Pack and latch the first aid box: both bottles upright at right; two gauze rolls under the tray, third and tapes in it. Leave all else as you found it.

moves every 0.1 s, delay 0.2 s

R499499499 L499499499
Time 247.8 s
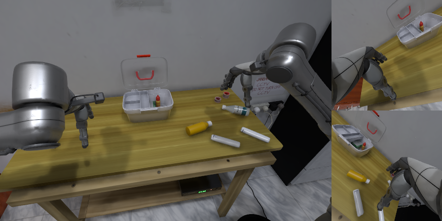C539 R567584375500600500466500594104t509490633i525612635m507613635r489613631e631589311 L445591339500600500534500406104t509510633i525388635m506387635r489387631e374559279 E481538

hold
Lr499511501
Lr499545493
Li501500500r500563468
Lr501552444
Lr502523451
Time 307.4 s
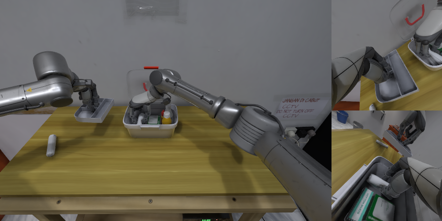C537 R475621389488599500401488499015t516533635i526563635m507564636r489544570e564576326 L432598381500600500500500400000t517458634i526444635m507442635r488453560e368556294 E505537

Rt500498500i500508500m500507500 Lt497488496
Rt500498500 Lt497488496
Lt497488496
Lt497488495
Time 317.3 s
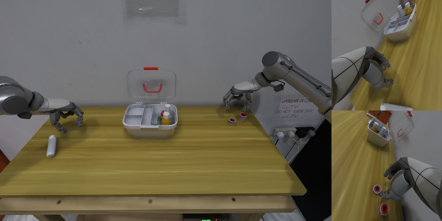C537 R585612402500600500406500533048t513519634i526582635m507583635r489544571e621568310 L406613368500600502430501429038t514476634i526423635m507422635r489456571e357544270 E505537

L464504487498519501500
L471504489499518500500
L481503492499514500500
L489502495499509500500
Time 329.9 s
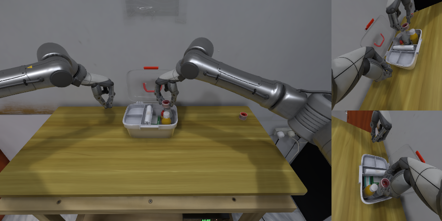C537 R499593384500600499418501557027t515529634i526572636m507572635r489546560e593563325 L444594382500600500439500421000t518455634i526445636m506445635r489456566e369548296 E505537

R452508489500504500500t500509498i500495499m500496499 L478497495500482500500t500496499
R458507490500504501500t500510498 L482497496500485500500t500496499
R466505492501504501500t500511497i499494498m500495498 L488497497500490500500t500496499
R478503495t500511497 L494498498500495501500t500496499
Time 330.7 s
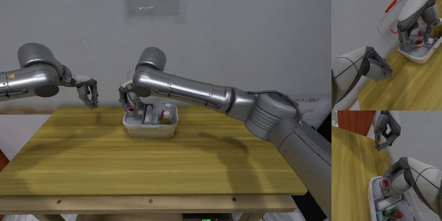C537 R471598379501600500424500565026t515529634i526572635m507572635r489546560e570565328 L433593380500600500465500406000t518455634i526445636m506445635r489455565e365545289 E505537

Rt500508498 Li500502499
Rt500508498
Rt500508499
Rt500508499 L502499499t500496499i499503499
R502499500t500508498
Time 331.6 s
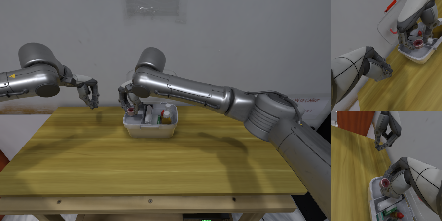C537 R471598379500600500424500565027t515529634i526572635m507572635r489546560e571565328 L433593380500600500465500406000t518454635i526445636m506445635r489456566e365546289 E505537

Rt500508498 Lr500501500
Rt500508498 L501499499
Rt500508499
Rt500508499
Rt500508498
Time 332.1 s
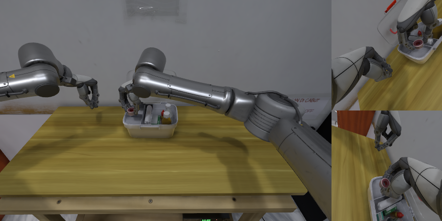C537 R471598379500600500424500565027t515529634i526572635m507572635r489546560e571565328 L433593380500600500465500406000t518455635i526445636m506445635r489456566e365545289 E505537

Rt500508498
Rt500508498
Rt500508498
Rt500508498
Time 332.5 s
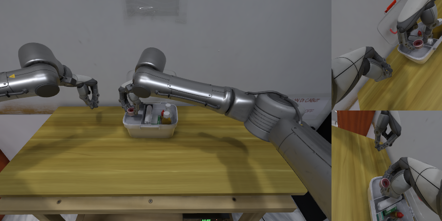C537 R471598379500600500424500565026t515529634i526572635m507572635r489546560e571565328 L433593380500600500465500406000t518455635i526445636m506445635r489456566e365545289 E505537

Rt500508498
Rt500508498i499496499
Rt500508498
Rt500508498
Rt500508498
Rt500508499
Rt500508499
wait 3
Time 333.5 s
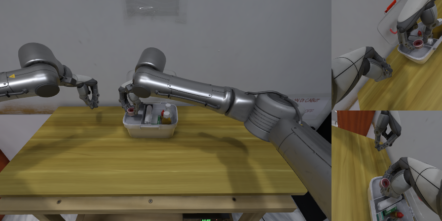C537 R471598379500600500424500565027t515529634i526572635m507572635r489546560e571565328 L433593380500600500465500406000t518455634i526445636m506445635r489456566e365545289 E505537

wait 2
R500503499
R499509499
R499514498
R499516498499500501500
R500516499
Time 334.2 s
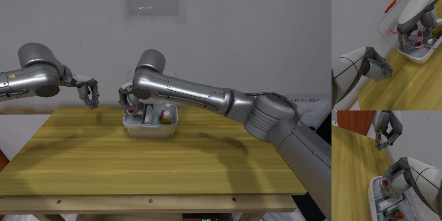C537 R471600379500600500424500565027t515529634i526572635m507572635r489546560e570567328 L433593380500600500465500406000t518455635i526445636m506445635r489456566e365545289 E505537

R500514499
R501511499
R501507499t500506499i499497500m500498500
R501503499t500502500i500499500m500499500
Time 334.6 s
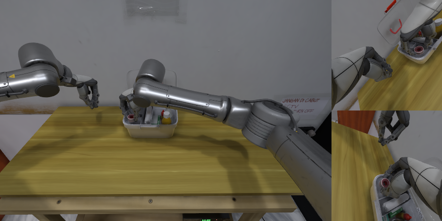C537 R470608379500600499424500565027t515529634i526572635m507572635r489546560e570572327 L433593380500600500465500406000t518455635i526445636m506445635r489456566e365545289 E505537

Rt500499500i500500499m500500499
Ri500501500m500500499
Rt500499500i500501500m500501500
Ri500502500m500502500
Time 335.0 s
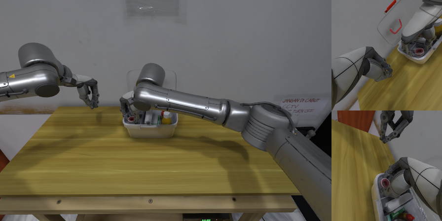C537 R470609379500600499424500565029t515527635i526572635m507572635r489546560e570573327 L433593380500600500465500406000t518455634i526445636m506445635r489456566e365545289 E505537

Rt500497500i500503500m500503500
Ri500504500
hold
hold
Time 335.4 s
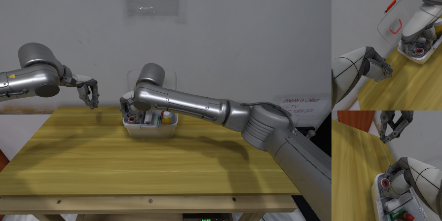C537 R470609379500600499424500565033t514525635i526574635m507575635r489546560e570573327 L433593380500600500465500406000t518455635i526445636m506445635r489456566e365545289 E505537

Ri500503500
hold
hold
Ri501503501
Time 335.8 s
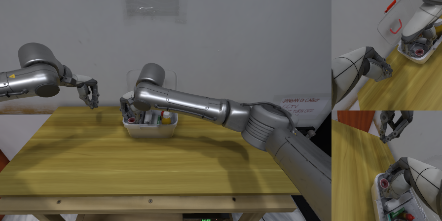C537 R470609379500600499424500565035t514524635i526575635m507576635r489546560e570573327 L433593380500600500465500406000t518455635i526445636m506445635r489456566e365545289 E505537

hold
hold
R501494498
R501487498e499490502
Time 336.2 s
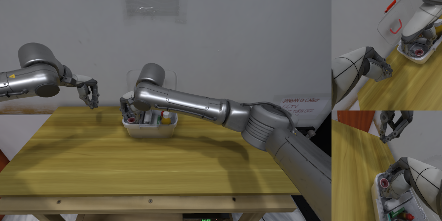C537 R470609379500600499424500565036t514524635i526577635m507576635r489546560e570573327 L433593380500600500465500406000t518455634i526445636m506445635r489456566e365545289 E505537

R504481500i501501500
R509477501i500499500m500501501r500498504
R523479504t499496500i499502500m500505501r500497507
R538482508t499494500i499505500m500507501r500498507
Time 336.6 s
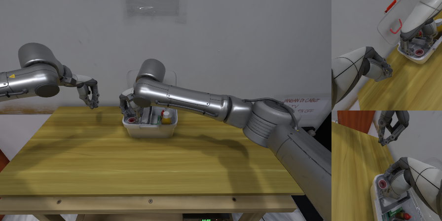C537 R471605379500600499424500565037t514524635i527578636m507576635r489546560e571569328 L433593380500600500465500406000t518455635i526445636m506445635r489456566e365546289 E505537

R548485510500501500500m500505500r500500506
R551487510500502500500r500500504
R552488511500502500500
R552489511500502499500e534492491
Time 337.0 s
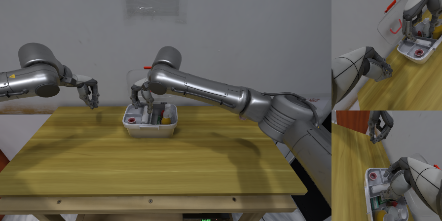C537 R488597383499600500424500565047t513519635i526582636m507582636r489544569e586565326 L433593380500600500465500406000t518455634i526445636m506445635r489456566e365546289 E505537

R552490511e532492490
R552492511500502500500e531494489 L501499499
R553496511500502500500
R553499511500502500500
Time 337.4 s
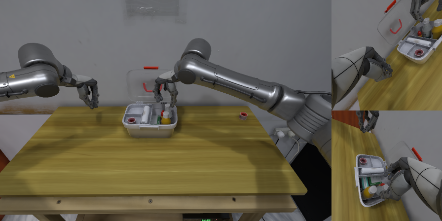C537 R510593388500600500426500567048t513518635i526583636m507582636r489543571e602563322 L433593380500600500465500406000t518455635i526445636m506445635r489456566e365546289 E505537

R552503512500502500500
R552506511500502500500
R552509511500502499500
R552512511500502499500
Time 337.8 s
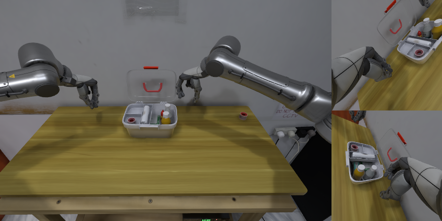C537 R530592393499600500428499569048t513518635i526583636m507582636r489543571e611563317 L433593380500600500465500406000t518455634i526445636m506445635r489456566e365546289 E505537

R551513511500502500500
R550514511500502500500
R551514510500502500500
R550514510500502500500e511501491
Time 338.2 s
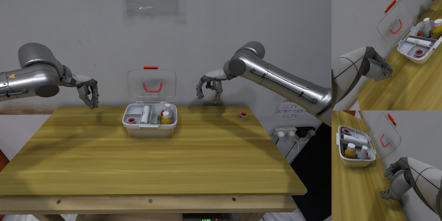C537 R555598399500600500430500571048t513518635i526583636m507582636r489543571e622566310 L433593380500600500465500406000t518455635i526445636m506445635r489456566e365546289 E505537

R551514511500502499500
R550513511500502499500
R549513510501503500500
R547513510
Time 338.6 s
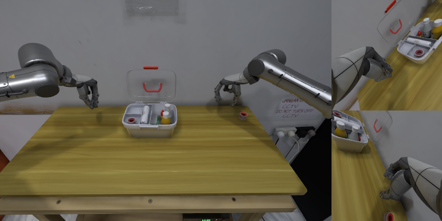C537 R576605405500600500432500573048t513518635i526583636m507582636r489543571e626566306 L433593380500600500465500406000t518455635i526445636m506445635r489456566e365546289 E505537

R540511508500502499500
R532508506500502499500
R522505504
R514503502
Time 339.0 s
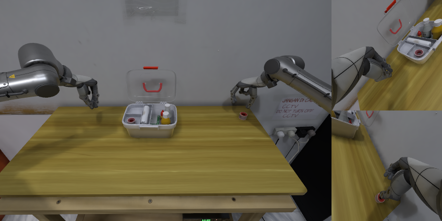C537 R594610409499600500434500575048t513518635i526583636m507582636r489543571e627568305 L433593380500600500465500406000t518455635i526445636m506445635r489456566e365546289 E505537

R506500501500501500500
hold
hold
R500499498
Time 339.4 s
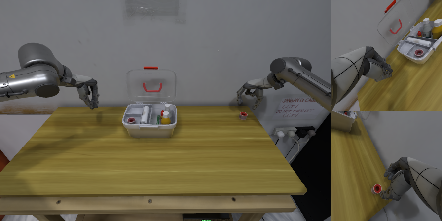C537 R600612411499600500435500576048t513518635i526583636m507582636r489543571e626568306 L433593380500600500465500406000t518455635i526445636m506445635r489456566e365546289 E505537

hold
hold
R500503499
R500509499
